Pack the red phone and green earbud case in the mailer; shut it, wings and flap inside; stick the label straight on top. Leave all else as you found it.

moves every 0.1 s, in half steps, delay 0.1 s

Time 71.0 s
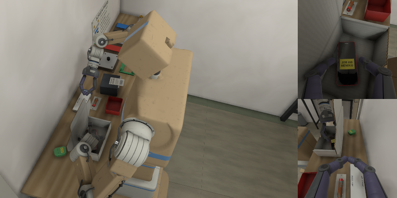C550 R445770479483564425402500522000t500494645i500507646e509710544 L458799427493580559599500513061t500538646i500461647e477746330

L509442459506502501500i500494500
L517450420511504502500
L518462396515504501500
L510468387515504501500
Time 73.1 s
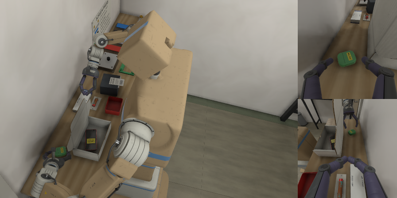C550 R445770479483564425402500522000t500494646i500507646e509710544 L422798401496560580600500505073t500545646i500455647e467734316

L497524515
L498530519
L499528515
L502522508
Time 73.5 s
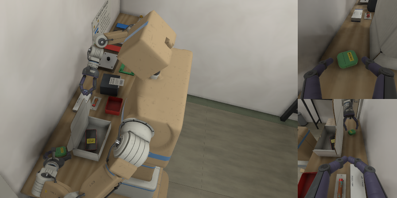C550 R445770479483564425402500522000t500494646i500507646e509710544 L421803404496560580600500505073t500545646i500455647e466736320

L503514503
L502506500
hold
hold
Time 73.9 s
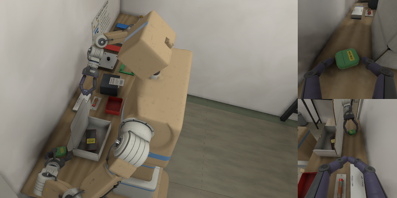C550 R445770479483564425402500522000t500494646i500507646e509710544 L421807405496560580600500506073t500545646i500455647e465737323

Lt500493500i500506500
Lt500498500i500502500
Lt500494500i500508500
Lt500495500i500505500
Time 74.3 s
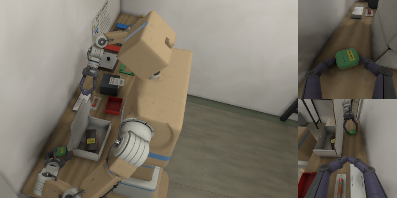C550 R445770479483564425402500522000t500494646i500507646e509710544 L421807405495560580600500506066t500541646i500458647e465737323

Li500505500
Lt500495500i500505500
Lt500498500
Lt500494499i500511498
Lt500489498i500517497
Li500517497
Lt500487498i500518497
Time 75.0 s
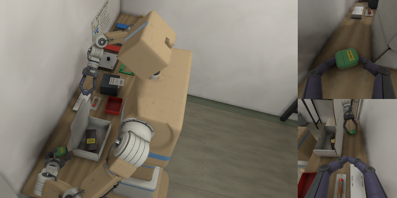C550 R445770479483564425402500522000t500494646i500507646e509710544 L421807405495560580600500506055t500536646i500464647e465737323

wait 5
L502496502
hold
hold
hold
L506494488
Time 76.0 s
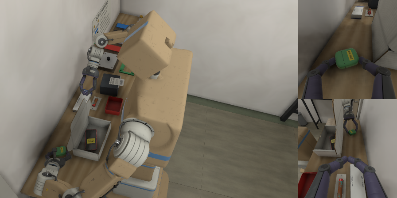C550 R445770479483564425402500522000t500494646i500507646e509710544 L421807405495560580600500506055t500536646i500464647e465737323

Rt500503499 L511488477500498500500
L523480458502494500500
L534472443502492500500e540488430
L548462432500492500500
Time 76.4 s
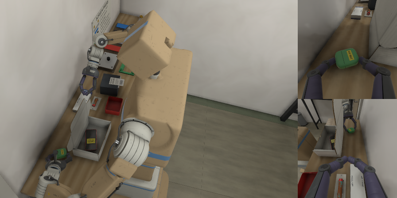C550 R445770479483564425402500521000t500494646i500507646e509710544 L424804399494560580600500508055t500536646i500464647e468736318

L560452431500492500500
L571446443502490502500
L579444460502488502500
L585442485502488500500
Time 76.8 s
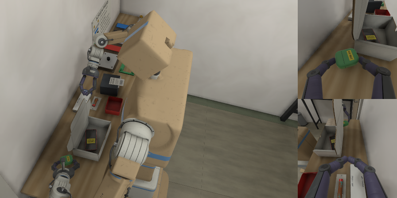C550 R445770479483564425402500522000t500494646i500507646e509710544 L436795387488560579599500515055t500536646i500464647e481731299

L589444511502490500500
L579454542502490500500
L566466567502492500500
L548478586502494500500
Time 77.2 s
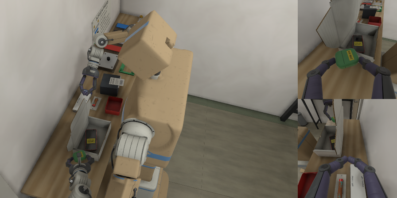C550 R445770479483564425402500522000t500494646i500507646e509710544 L452785391482560578597500523055t500536646i500464647e493726290

L534488595500496500500
L519498602500496500500
L511506602
L502512600
